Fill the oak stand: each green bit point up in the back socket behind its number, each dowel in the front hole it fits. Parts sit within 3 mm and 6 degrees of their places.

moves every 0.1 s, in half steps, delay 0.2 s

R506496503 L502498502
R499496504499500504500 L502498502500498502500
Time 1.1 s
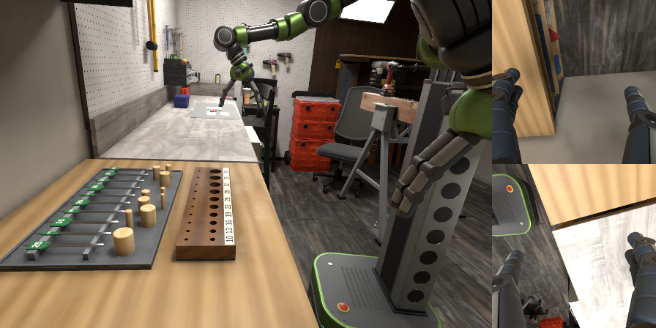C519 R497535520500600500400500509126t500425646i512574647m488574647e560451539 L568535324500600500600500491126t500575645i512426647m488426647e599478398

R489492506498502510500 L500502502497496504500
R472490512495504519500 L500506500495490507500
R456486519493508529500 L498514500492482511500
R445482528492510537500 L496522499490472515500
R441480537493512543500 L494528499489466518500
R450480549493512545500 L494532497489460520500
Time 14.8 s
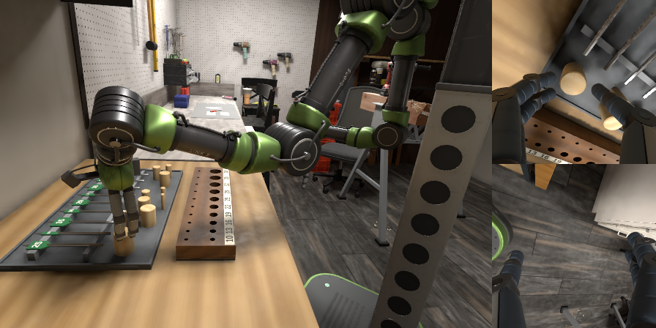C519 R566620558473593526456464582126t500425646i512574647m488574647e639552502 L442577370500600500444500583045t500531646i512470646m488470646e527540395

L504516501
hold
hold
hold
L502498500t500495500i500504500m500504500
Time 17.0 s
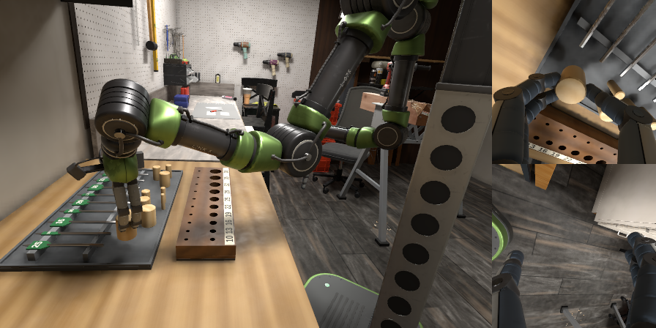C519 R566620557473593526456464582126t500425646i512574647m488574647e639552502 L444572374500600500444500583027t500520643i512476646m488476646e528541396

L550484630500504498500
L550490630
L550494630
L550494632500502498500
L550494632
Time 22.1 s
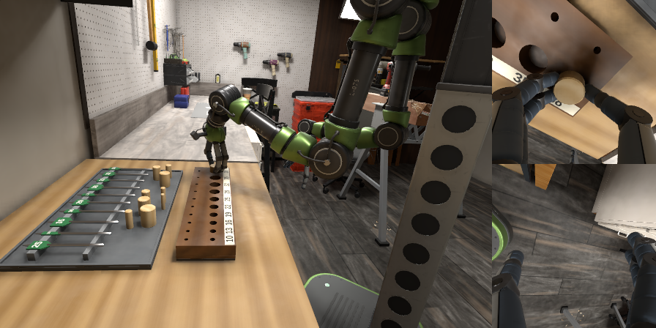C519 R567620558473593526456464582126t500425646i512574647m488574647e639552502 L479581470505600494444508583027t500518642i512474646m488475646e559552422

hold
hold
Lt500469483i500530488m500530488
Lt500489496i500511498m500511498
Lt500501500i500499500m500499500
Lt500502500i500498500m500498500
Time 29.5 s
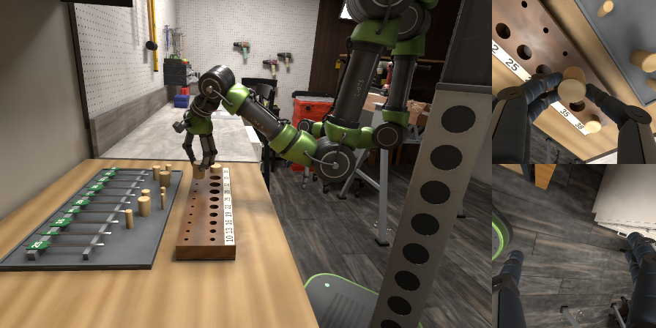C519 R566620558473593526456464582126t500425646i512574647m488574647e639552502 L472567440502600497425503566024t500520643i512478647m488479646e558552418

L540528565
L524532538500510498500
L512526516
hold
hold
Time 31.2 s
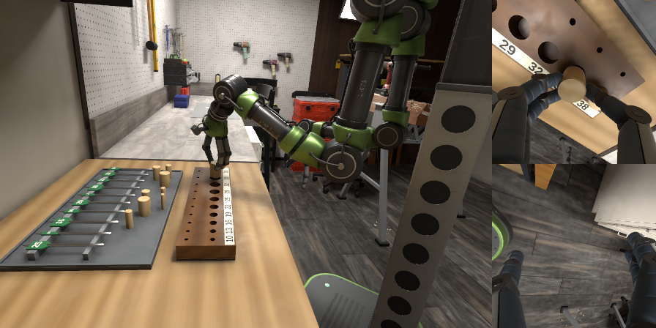C519 R566620558473593526456464582126t500425646i512574647m488574647e639552502 L481573455503600497434505575024t500520643i512478647m488480646e565552418

L500518502496500497500
L500524502
L502526500
L500530500
L500534498
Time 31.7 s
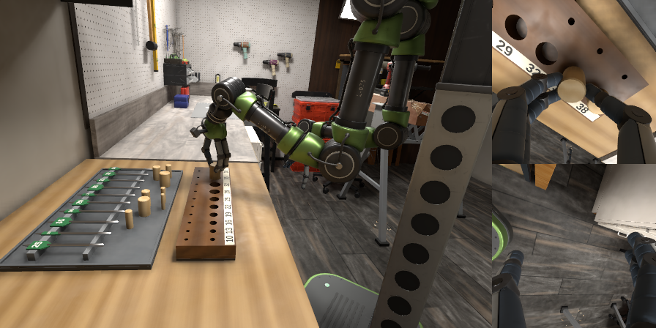C519 R566620558473593526456464582126t500425646i512574647m488574647e639552502 L480575456504600494434507575024t500520643i512478647m488479646e564552419

L500540498
L500544498t500459473i500538481m500537481
L500546498
L500544498
L500538498
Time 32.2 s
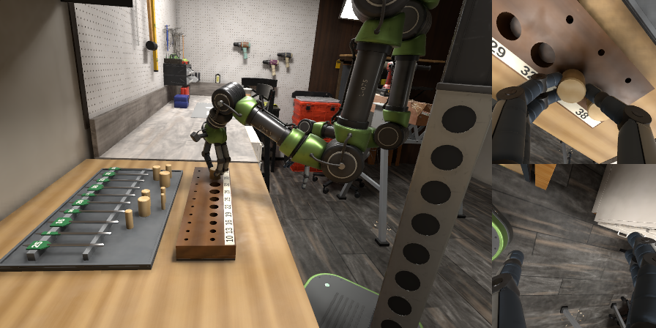C519 R567620558472593526456464582126t500425646i512574647m488574647e639552502 L480579456504600494434507575023t500519643i512478646m488479646e565552418

L500526498
L501512496
L501496496
L501494496
hold
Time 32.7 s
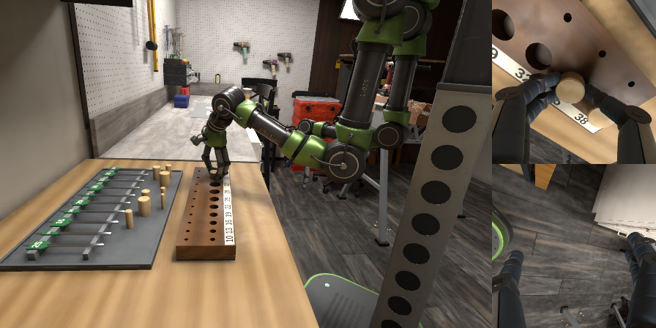C519 R567620558472593526456464582126t500425646i512574647m488574647e639552502 L480581456504600494434507575023t500518642i512477647m488478646e565552418

hold
hold
Lt500469483i500531487m500530487
L500496498t500488496i500511497m500511497
L500494498t500501500i500499500m500499500
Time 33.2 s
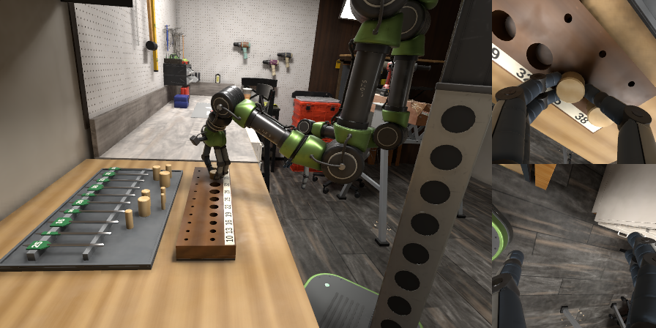C519 R566620558473593526456464582126t500425646i512574647m488574647e639552502 L480581456505600494434508575023t500518642i512477647m488478646e566552418

Lt500502500i500498500m500498500
Lt500502500i500497500m500497500
Lt500502500
Lt500501499m500499499
hold
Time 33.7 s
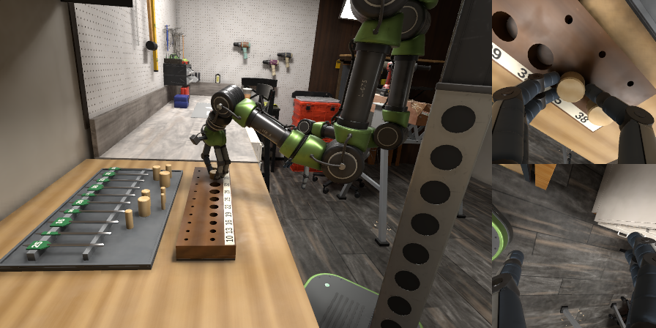C519 R566620558473593526456464582126t500425646i512574647m488574647e639552502 L480580456504600494434507575031t500522643i512473647m488474647e565552418

Lt500499500
L502496500
L500492500
L494478499
L480466497502500502500
L449464492504498503500
L413472488504498503500
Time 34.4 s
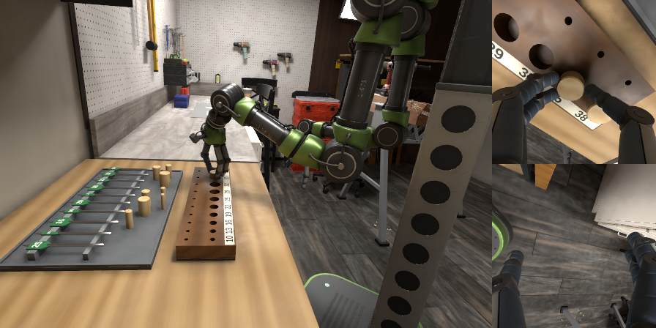C519 R566620558473593526456464582126t500425646i512574647m488574647e639552502 L479578456504600494434507575032t500522643i512473647m488473646e565552418

L381486485506498503500t500502500i500499499m500499500
L365494482505498505500t500504501
L365500482505500505500t500505502
L375502482505500507500t500505502
L401506486505502505500
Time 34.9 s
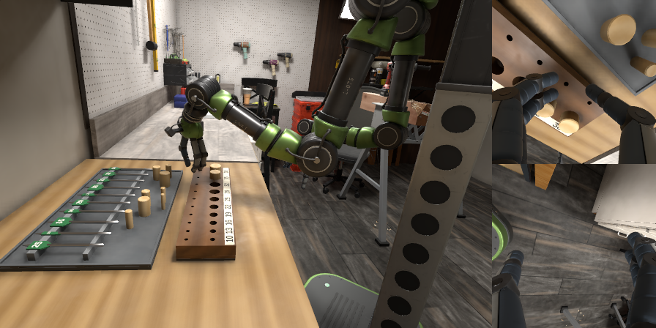C519 R566620558473593526456464582126t500425646i512574647m488574647e639552502 L459574454503600497433504574035t500524644i512472647m488473646e550550422

L429510489
L461508494
hold
hold
L502498500500500502500
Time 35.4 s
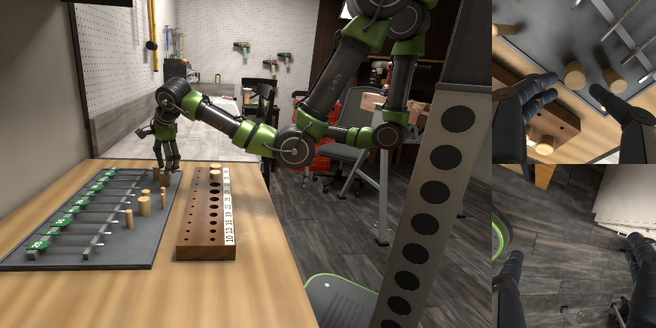C519 R566620558473593526456464582126t500425646i512574647m488574647e639552502 L442576451501600500434501575039t500528645i512472646m488472646e535546423

hold
hold
hold
L500512500
L498526498
L498532498
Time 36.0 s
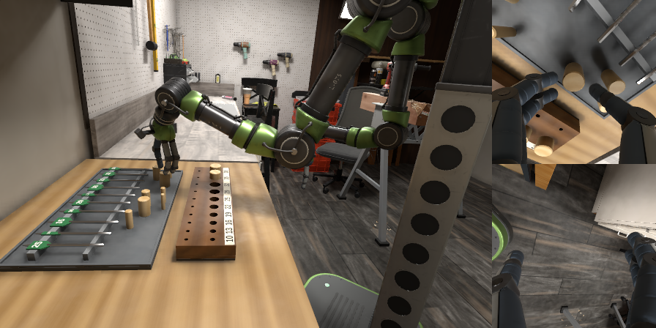C519 R566620558473593526456464582126t500425646i512574647m488574647e639552502 L442576452500600500434500575039t500528645i512472646m488472646e535546423

L500526498
L502516500
hold
hold
hold
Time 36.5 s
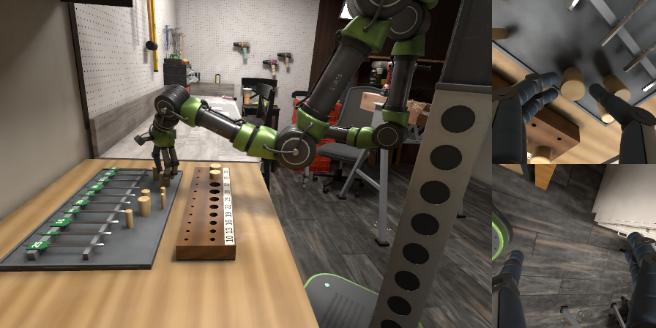C519 R566620558473593526456464582126t500425646i512574647m488574647e639552502 L441581451500600500434500575039t500528645i512472646m488472646e535546423

hold
Lt500496500i500505500m500504500
hold
Lt500496500m500504500
Lt500496500i500505500m500504500
Lt500496500m500504500
Lt500496500i500504500m500504500
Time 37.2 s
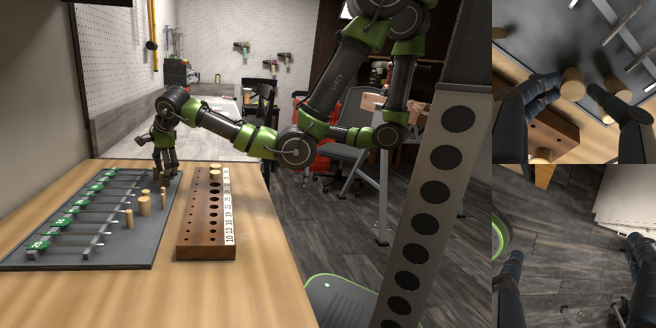C519 R566620558473593526456464582126t500425646i512574647m488574647e639552502 L441581451500600500434500575030t500524645i512477646m488476646e536546423

Lt500501500i500499500m500504500
Lt500492497i500506498m500506498
Lt500474488i500521492m500519493
Lt500466482i500527489m500525489
L502490498t500469483i500526489m500525489
L502472498t500470484i500527488
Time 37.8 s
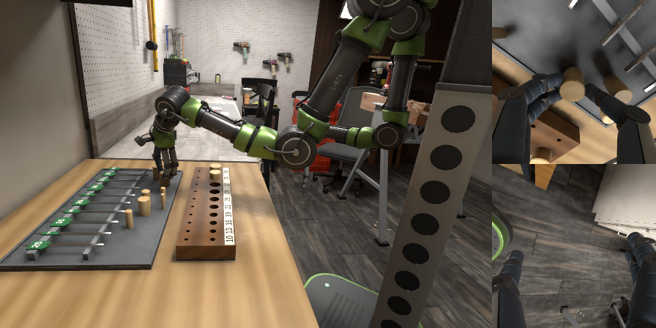C519 R566620558473593526456464582126t500425646i512574647m488574647e639552502 L441582451500600500434500575022t500519644i512480646m488480646e536546423

L517454495t500471485m500526489
L544442491
L577446484498500498500
L607456477
L624470473496500497500t500467482i500531486m500529486
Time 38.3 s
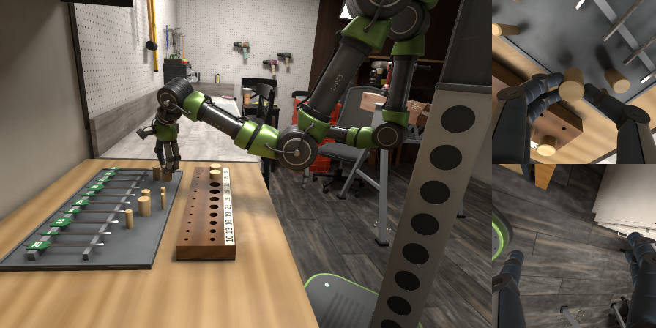C519 R566620558473593526456464582126t500425646i512574647m488574647e639552502 L445575451500600500434500575021t500518643i512479646m488480646e536547423

L632482471496500497500t500464477i500534483m500533483
L632492472497500495500t500461474i500537481m500536481
L624498473
L603506478i500537480
L574514483498500498500
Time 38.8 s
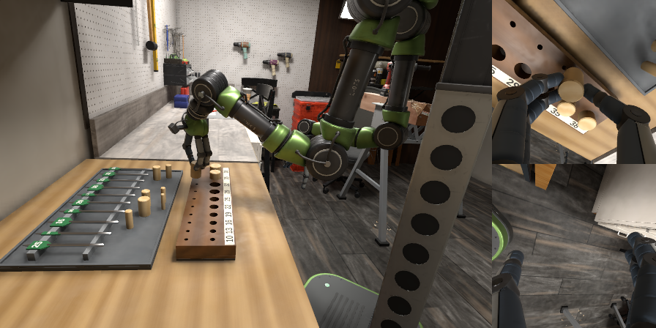C519 R566620558473593526456464582126t500425646i512574647m488574647e639552502 L469570445501600498434502575021t500518643i512479646m488480646e554551420

L544518489
hold
hold
hold
hold
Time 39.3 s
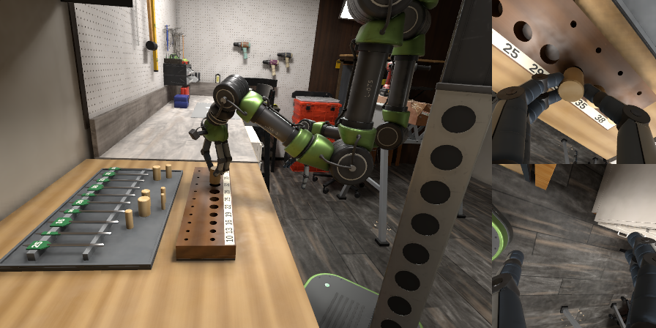C519 R566620558473593526456464582126t500425646i512574647m488574647e639552502 L481572442502600497434504575021t500518643i512479646m488480646e569552417

hold
L500502502497500495500
L499506504495500493500
L499512504
L502518502
L502524500t500462476
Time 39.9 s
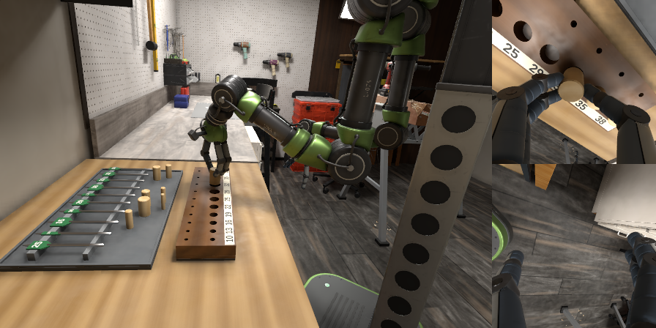C519 R566620558473593526456464582126t500425646i512574647m488574647e639552502 L481573443505600495434507575021t500518643i512479646m488480646e568552417

L502526500
L500528500
L500532500
L500536500
L500538500
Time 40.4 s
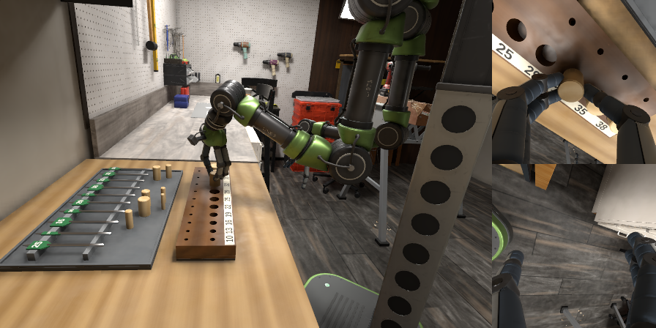C519 R567620558473593526456464582126t500425646i512574647m488574647e639552502 L481577443505600495434507575021t500517643i512479646m488480646e568552417

L500538500
L500536498
L500530498t500461474i500537482m500535482
L500526498
L500512498
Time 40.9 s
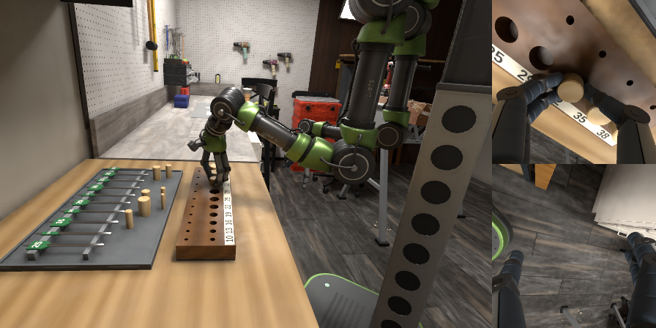C519 R567619558472593526456464582126t500425646i512574647m488574647e639552502 L481581443505600495434507575020t500517642i512479646m488480646e569552417

L500496498
L500494498
hold
hold
hold
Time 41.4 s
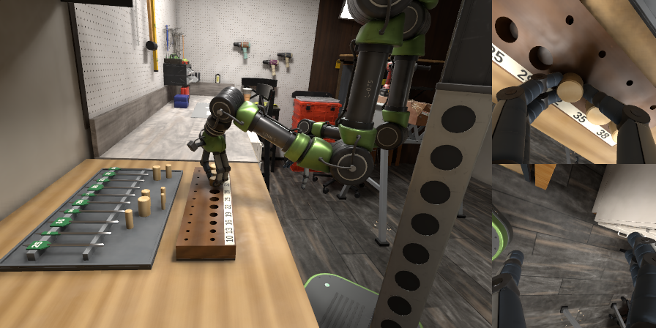C519 R566620558473593526456464582126t500425646i512574647m488574647e639552502 L481581443506600494434508575020t500516642i512479646m488479646e569553417

Lt500470483i500529487m500528488
Lt500489496i500511497m500510497
Lt500501500i500499500m500499500
Lt500502500i500498500m500498500
L502496500t500502500i500498500m500498500
Li500499500
hold
Lm500500499
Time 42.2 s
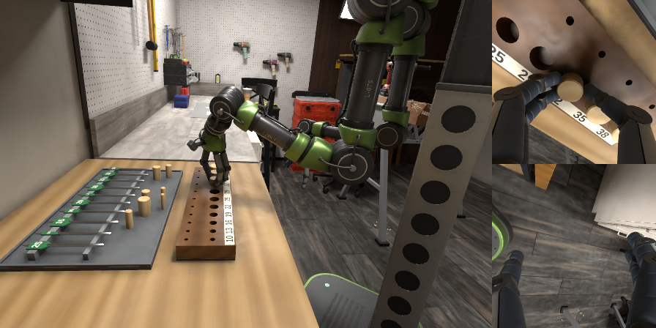C519 R566620558473593526456464582126t500425646i512574647m488574647e639552502 L481580443506600495434508575027t500520643i512476647m488476647e569552417

hold
L502496498i500500499
L500490498
L497478495
L490468488
L470466471500496502500
L447472451502492502500i500499501
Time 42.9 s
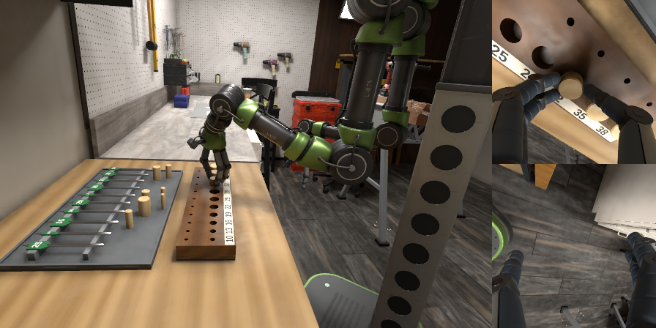C519 R566620558473593526456464582126t500425646i512574647m488574647e639552502 L481578443506600495434508575028t500520643i512475646m488475646e569552417

L426482431504488503500t500503501m500499500
L412492419504486503500t500505502m500499501
L405498412503488505500t500505502
L403500410503488505500t500504502
L403500408503492507500
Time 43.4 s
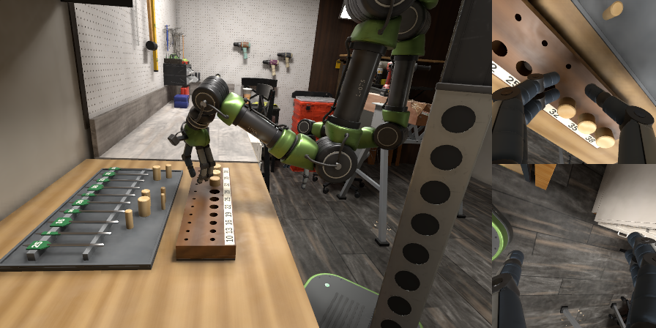C519 R566620558473593526456464582126t500425646i512574647m488574647e639552502 L468574432505600497429505570032t500523644i512474647m488475646e559552418

L405500410503492507500
L410502415t500501500
L419504424501496504500
L438506442501498504500
L456508461
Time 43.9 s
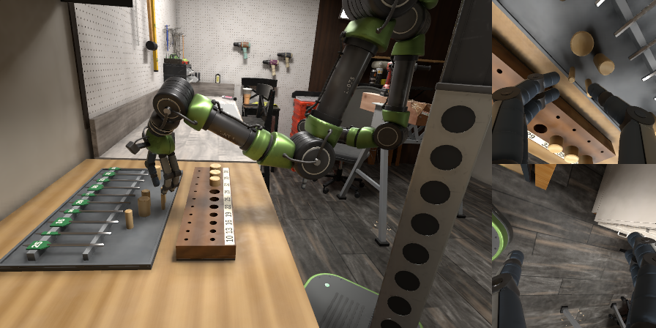C519 R566620558473593526456464582126t500425646i512574647m488574647e639552502 L448575414502600500425501566035t500527646i512474647m488474647e542549414

L477506478
hold
hold
hold
L502498500
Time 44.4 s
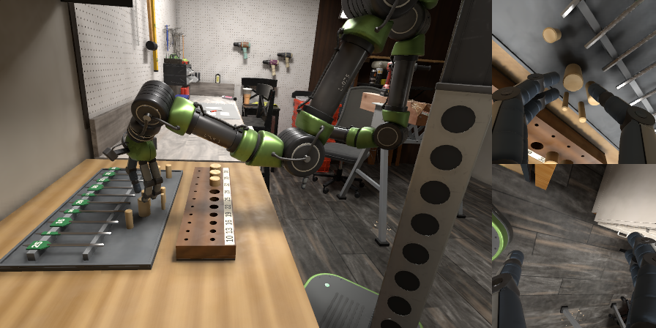C519 R566620558473593526456464582126t500425646i512574647m488574647e639552502 L440576407500600500425500566036t500527646i512474647m488474647e535546411

hold
L502506500
L502518498
L502526498498498500500
L500528498
L502520500
L502512500
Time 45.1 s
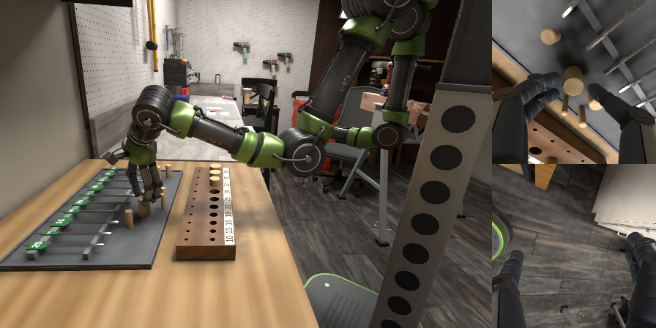C519 R566620558473593526456464582126t500425646i512574647m488574647e639552502 L440579407500600500424500565036t500527646i512474647m488474647e535546411

hold
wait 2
Lt500496500i500505500m500505500
Lt500495500i500506500
Lt500495500i500506500m500505500
Lt500495500i500506500m500505500
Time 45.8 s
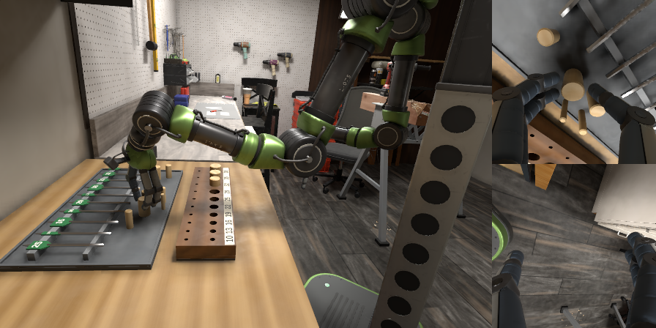C519 R566620558473593526456464582126t500425646i512574647m488574647e639552502 L440581407500600499424501565034t500526645i512475647m488475647e536546411

Lt500495500i500506500m500505500
Lt500499500i500506500m500506500
Lt500491496i500507497m500507497
Lt500473486i500521490m500520491
Lt500459473i500532482m500531483
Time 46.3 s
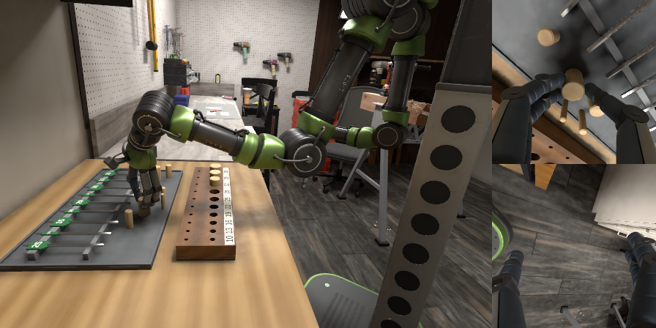C519 R566620558473593526456464582126t500425646i512574647m488574647e639552502 L440581407500600499424501565022t500521646i512482648m488481647e536546411

Lt500458470i500536479m500534480
L502494500t500460472m500535480
L502478500t500461473
L506458503t500461474i500537479
L517430509500498500500
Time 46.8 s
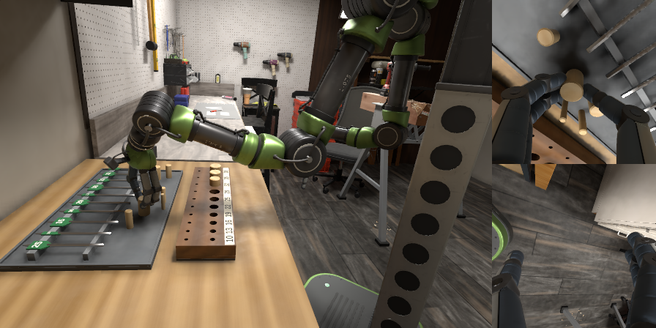C519 R566620558473593526456464582126t500425646i512574647m488574647e639552502 L440581407500600499424501565017t500517643i512482646m488483646e536546411

L536412518500496500500
L565414535
L595430552498496498500
L617454563
L627472569499500496500
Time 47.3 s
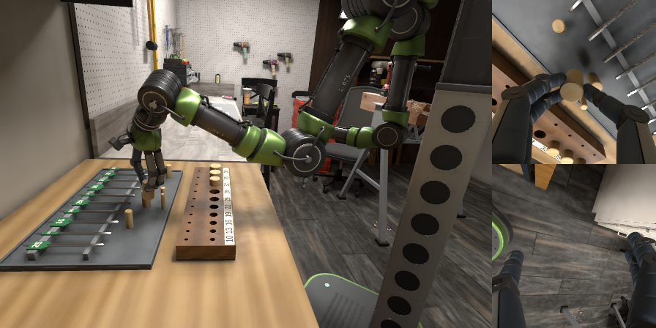C519 R566620558473593526456464582126t500425646i512574647m488574647e639552502 L444569409500600499423500564017t500517643i512483646m488483646e536547412

L630488571499504496500
L628500571
L617520563498506498500
L601538555498506498500
L569550535
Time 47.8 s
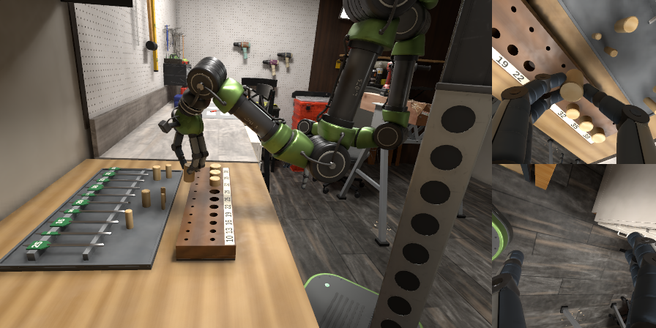C519 R566620558473593526456464582126t500425646i512574647m488574647e639552502 L469563423502600498423503564017t500517643i512483646m488483646e555551416

L539550520500500498500
L515538506
hold
hold
Lt500462475i500537478
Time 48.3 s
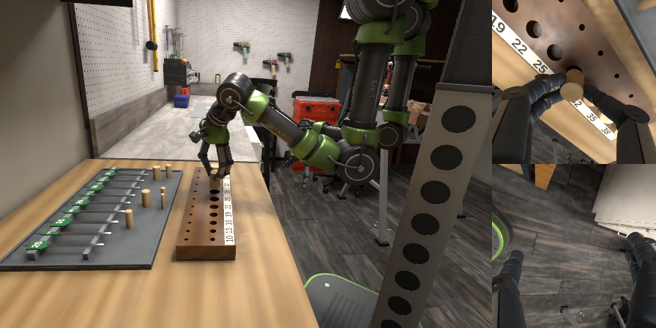C519 R566620558473593526456464582126t500425646i512574647m488574647e639552502 L482572430503600497425504566017t500517643i512483646m488483646e572552417

hold
hold
L500502500495500495500
L500506502491500491500
L500512502
L500518500
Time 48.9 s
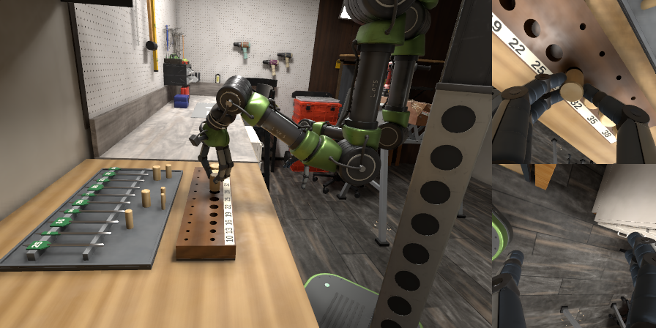C519 R566620558473593526456464582126t500425646i512574647m488574647e639552502 L482573430503600497424505565017t500517643i512483646m488483646e572552417

L500524500
L502526500
L502530500
L502536500
L500540500
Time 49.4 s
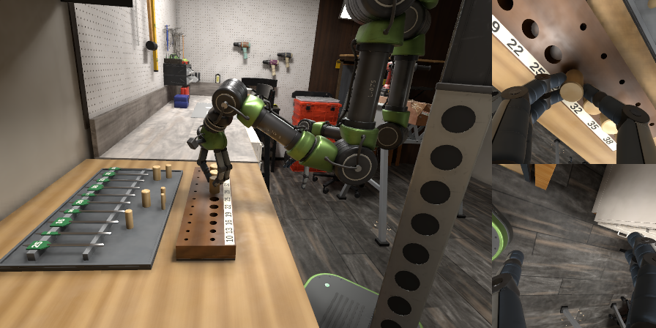C519 R567620558473593526456464582126t500425646i512574647m488574647e639552502 L482575430507600493425509565017t500517643i512483646m488483646e570552417

L502544498t500461473i500536480m500535481
L502548498
L502546498
L502540498t500463475
L502530498
